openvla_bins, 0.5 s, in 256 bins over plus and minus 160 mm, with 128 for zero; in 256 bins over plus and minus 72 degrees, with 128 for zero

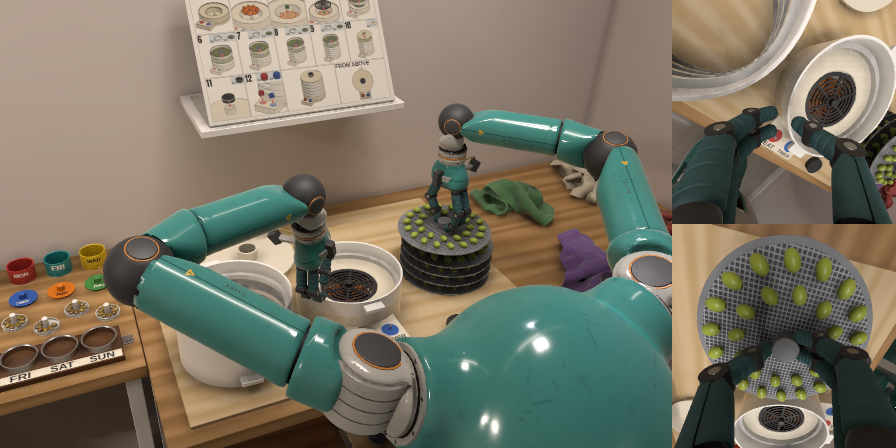R 241 -9 1420, -1 85 53, 61 42 -67, 22, tips 0 -20 145, 12 19 146, -12 19 147. L -30 115 1199, 9 69 72, 39 -69 61, 15, tips 0 17 145, 12 -15 147, -12 -15 147. Base. Camera 874, 1 -85 -52

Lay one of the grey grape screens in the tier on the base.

50 149 83 129 128 128 14 128 128 128 128 128 128 128 127 128 56 131 75 128 129 129 31 128 128 128 128 128 128 128 128 128 128 128 128
